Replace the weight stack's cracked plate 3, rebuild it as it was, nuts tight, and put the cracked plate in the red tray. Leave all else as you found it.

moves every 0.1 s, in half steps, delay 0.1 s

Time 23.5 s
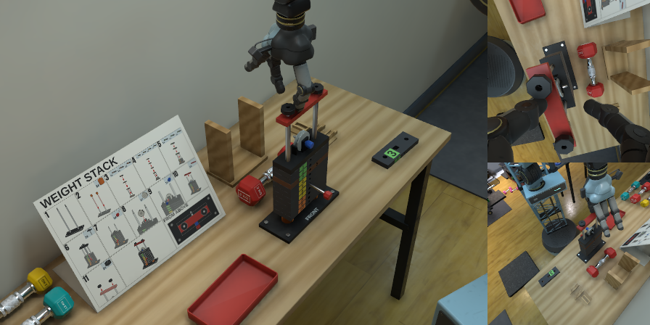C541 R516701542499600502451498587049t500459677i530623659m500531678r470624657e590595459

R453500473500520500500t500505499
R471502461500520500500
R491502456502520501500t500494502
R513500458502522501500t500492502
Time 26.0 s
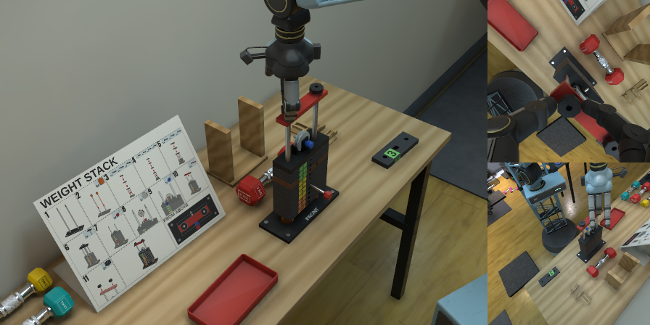C541 R516702529500600503494497600032t500472676i530621660m500527678r470622659e592591450

Rt500514495i500494505m500477492r500493506
Ri500493506r500491507
Rt500515495i500494504m500478492r500491507
Ri500495503r500493505
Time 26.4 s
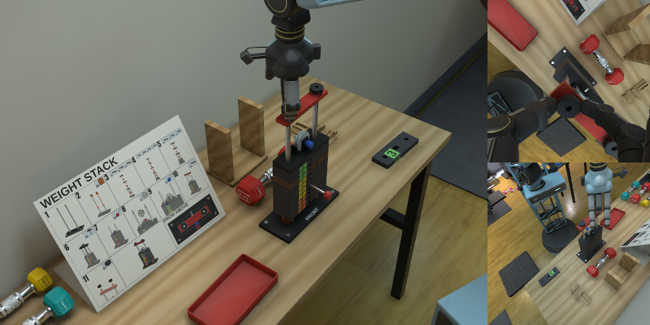C541 R516702529500600503494497600028t500473675i530614666m500524677r470616664e592591450

Ri500496503r500495503
Ri500493504r500497502
R500498500500484500500r500496502
R500498500500450500500i500497501r500495503
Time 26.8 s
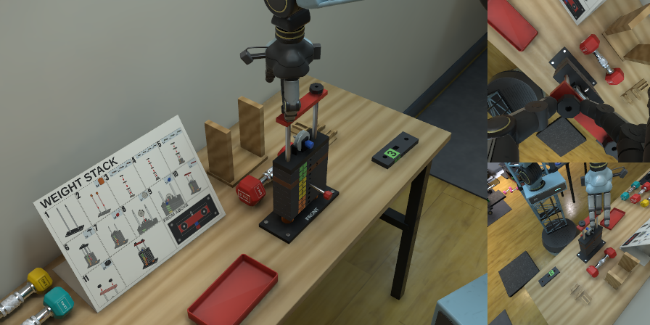C541 R516702529500600503494497600028t500473675i530608670m500524677r470608670e592591450

R500498500500426500500i500497502
R502498501500418500500i500495502r500495503
R500498500500416500500
R500498500500416500500
